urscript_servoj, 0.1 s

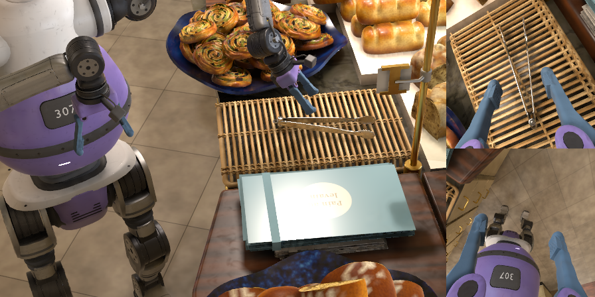R joints 101 8 -80 87 -80 102 -100, 445 16 305, 0 0 -100, 0 -100 0, 100. L joints 3 115 -44 121 43 -43 -70, 343 607 102, 34 45 -83, 79 -61 0, 66. Torso joints 316. Camera 1673 -258 1324, -69 31 -66, 46 88 -7
servoj([1.7557, 0.1473, -1.4026, 1.5161, -1.3954, 1.7727, -1.7390]) # right
rq_move(0) # right
servoj([0.0452, 1.9998, -0.7761, 2.1148, 0.7451, -0.7574, -1.2242]) # left
rq_move(88) # left
set_torso([0.316])

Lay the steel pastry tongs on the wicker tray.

servoj([0.0206, 1.9266, -0.7814, 2.0679, 0.6811, -0.7598, -1.2180]) # left
